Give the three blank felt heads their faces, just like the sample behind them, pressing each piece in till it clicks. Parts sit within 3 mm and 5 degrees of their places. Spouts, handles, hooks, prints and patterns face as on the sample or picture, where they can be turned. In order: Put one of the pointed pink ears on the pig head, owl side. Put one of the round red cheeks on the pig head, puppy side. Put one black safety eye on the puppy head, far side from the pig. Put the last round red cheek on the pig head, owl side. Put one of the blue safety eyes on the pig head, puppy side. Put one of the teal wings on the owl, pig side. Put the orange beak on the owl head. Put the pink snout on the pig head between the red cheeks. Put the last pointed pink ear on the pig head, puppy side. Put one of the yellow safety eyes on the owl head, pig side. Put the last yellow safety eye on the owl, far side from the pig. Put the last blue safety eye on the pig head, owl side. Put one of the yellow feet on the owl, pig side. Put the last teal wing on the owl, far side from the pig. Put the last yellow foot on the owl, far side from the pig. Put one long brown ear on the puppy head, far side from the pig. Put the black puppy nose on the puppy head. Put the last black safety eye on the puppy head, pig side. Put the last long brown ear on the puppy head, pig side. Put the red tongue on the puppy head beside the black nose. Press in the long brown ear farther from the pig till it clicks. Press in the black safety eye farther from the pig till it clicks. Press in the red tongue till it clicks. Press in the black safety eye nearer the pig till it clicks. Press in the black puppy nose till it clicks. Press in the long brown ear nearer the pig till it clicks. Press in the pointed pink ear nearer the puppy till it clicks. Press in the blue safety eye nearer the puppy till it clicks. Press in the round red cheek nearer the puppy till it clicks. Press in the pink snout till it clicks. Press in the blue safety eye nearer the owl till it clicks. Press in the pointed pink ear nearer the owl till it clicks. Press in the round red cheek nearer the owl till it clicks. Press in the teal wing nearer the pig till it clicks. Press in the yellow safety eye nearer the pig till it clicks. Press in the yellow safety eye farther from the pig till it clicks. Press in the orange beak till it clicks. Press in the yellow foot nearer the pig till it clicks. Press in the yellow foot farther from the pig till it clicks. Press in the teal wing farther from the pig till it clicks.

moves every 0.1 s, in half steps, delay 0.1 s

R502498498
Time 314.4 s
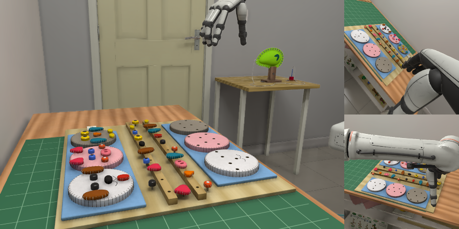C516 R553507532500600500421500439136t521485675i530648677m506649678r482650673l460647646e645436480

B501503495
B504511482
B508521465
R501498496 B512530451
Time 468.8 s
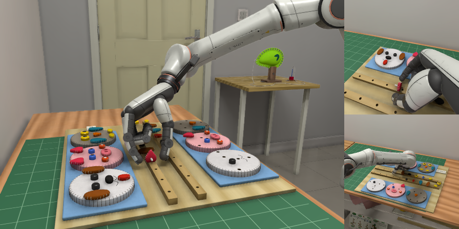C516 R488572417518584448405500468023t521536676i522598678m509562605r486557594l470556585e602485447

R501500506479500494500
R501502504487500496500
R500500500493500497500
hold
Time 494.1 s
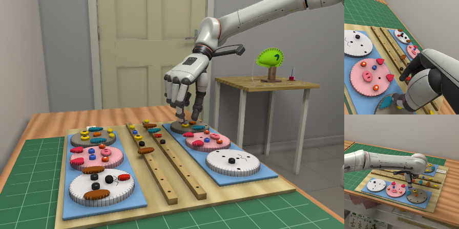C516 R514562467497600497429496429023t521536677i521598678m509561605r486557594l470555585e626469453

R507496481500538502500
R507496481502538500500
R507498481502536500500
R505498481502536500500
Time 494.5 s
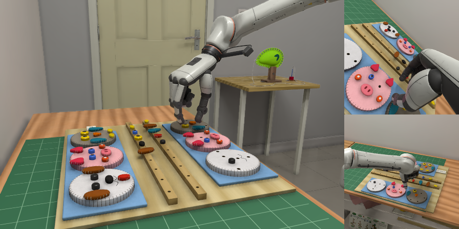C516 R515562463496600498414496449023t521536677i521598678m509561605r486557594l470555585e633465449

R505498481502536500500
R505496481502536500500
R504496479500538500500
R505498481502538500500
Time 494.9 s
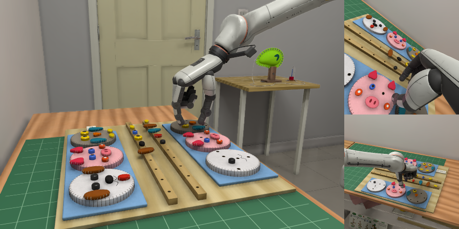C516 R516562460497600500403497475023t521535677i521598678m509561605r486557594l470555585e640462443

R505500483502534500500
R505498483502532500500
R505498483502532500500
R505498483500532500500
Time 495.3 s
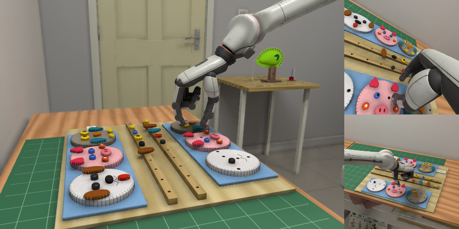C516 R517562456497600501400497503023t521536677i521598678m509561605r486557594l470555585e645461440

R503498483500532498500
R505500483500534498500
R505500483502536498500
R505498483502538498500
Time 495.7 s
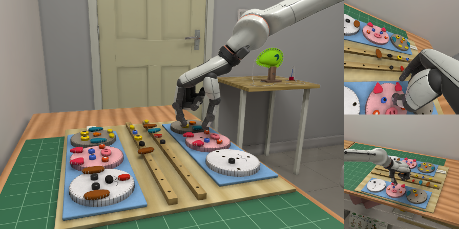C516 R518562452498600501404498527023t521536677i521598678m509561605r486557594l470555585e647460438

R503498483500538498500
R503500483500538498500
R505502485500538498500
R505500485500538498500
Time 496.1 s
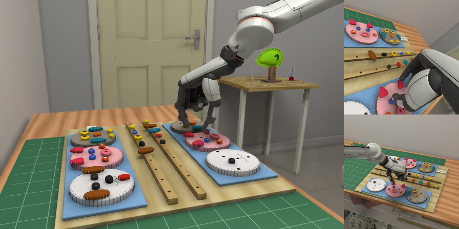C516 R518562448499600501418499557023t521536677i521598678m509561605r486557594l470555585e645461435

R504500485500538498500
R504502485500538498500
R506502487500536498500
R504502489499536496500
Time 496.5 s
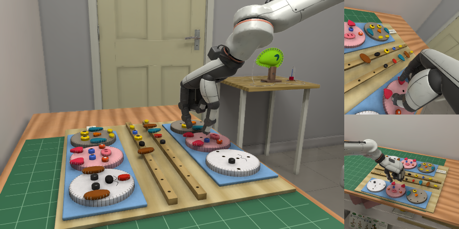C516 R519562445500600501434499576023t521536677i521598678m509561605r486557594l470555585e641462433

R504502489499536496500
R504504489498532498500
R504504489498522498500
R506504487500510498500
